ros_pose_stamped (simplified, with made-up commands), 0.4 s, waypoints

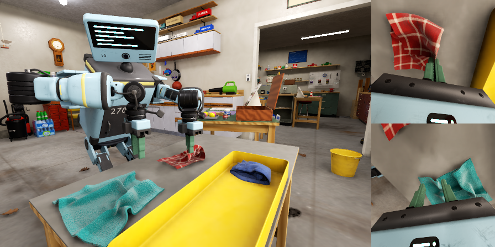R 550 -214 94, -1 -1 -100, 99 -16 -1, 40. L 612 -12 65, 1 0 -100, 97 -23 1, 2. Base. Camera 1068 -535 302, -66 73 -18, 74 67 -2
right_pose: {position: {x: 0.5503, y: -0.2144, z: 0.0941}, orientation: {x: -0.763, y: -0.647, z: 0.007, w: 0.001}}
right_gripper: {position: 0.0396}
left_pose: {position: {x: 0.6125, y: -0.0116, z: 0.0648}, orientation: {x: 0.785, y: 0.620, z: 0.002, w: 0.004}}
left_gripper: {position: 0.0022}
base: {forward: 0.0000, left: 0.0000, turn_left: 0.000}

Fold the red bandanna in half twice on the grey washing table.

right_pose: {position: {x: 0.5503, y: -0.2144, z: 0.0947}, orientation: {x: -0.763, y: -0.647, z: 0.007, w: 0.001}}
left_pose: {position: {x: 0.6065, y: 0.0285, z: 0.1166}, orientation: {x: 0.942, y: 0.336, z: 0.001, w: 0.003}}
left_gripper: {position: 0.0000}
